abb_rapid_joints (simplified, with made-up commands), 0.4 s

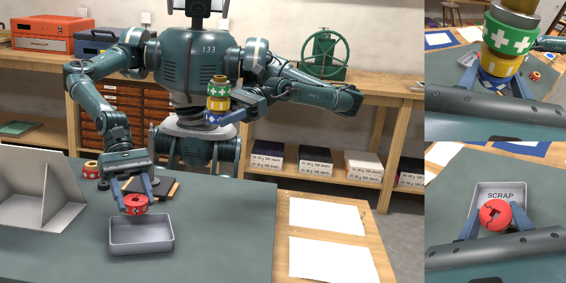R joints 85 12 -96 57 -100 29 12, 710 21 89, 62 50 -60, 63 -78 0, 55. L joints 55 68 -50 123 71 -28 -169, 512 155 237, 69 -68 -25, -71 -71 -1, 55. Torso joints 357. Base. Camera 1483 294 546, -93 -14 -35, -17 98 6
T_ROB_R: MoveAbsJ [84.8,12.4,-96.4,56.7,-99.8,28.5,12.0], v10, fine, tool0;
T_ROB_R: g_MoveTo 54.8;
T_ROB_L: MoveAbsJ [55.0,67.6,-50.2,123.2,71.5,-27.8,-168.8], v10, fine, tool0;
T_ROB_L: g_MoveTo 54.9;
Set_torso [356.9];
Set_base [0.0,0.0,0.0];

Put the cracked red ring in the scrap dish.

T_ROB_R: MoveAbsJ [78.5,-1.6,-88.2,30.0,-86.7,28.7,-13.7], v300, fine, tool0;
T_ROB_R: g_MoveTo 45.1;
T_ROB_L: MoveAbsJ [55.0,67.6,-50.1,123.3,71.4,-27.8,-168.7], v10, fine, tool0;
T_ROB_L: g_MoveTo 44.9;
Set_base [0.0,-0.2,0.0];
